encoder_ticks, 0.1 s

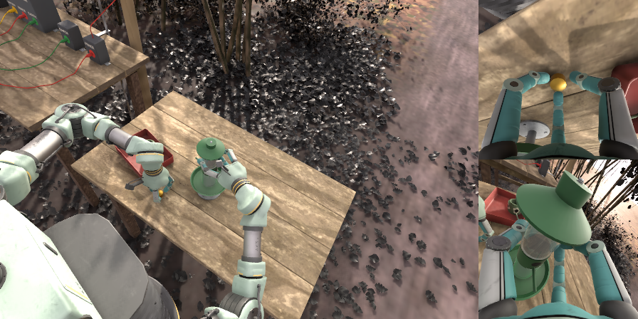R joints 54 20 -43 88 -106 56 -141, 612 57 925, 29 92 -24, 95 -30 1, 38, tips 0 -62 151, 8 6 141, -7 6 141. L joints 73 41 -85 115 -139 109 148, 433 175 739, 0 0 -100, -33 94 0, 36, tips 0 29 146, 21 -12 146, -21 -12 146. Torso joints 243. Base. Camera 203 -333 1661, 49 36 -79, 70 -71 11
2664,2281,1559,3050,845,2688,446,38,0,-62,151,8,6,141,-7,6,141,2879,2514,1084,3361,462,3294,3729,36,0,29,146,21,-12,146,-21,-12,146,243,0,0,2048

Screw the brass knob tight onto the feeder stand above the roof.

2662,2280,1558,3047,848,2687,441,23,0,-52,152,5,1,139,-4,1,138,2879,2515,1084,3362,462,3294,3729,38,0,27,146,23,-14,147,-23,-14,147,243,0,0,2048
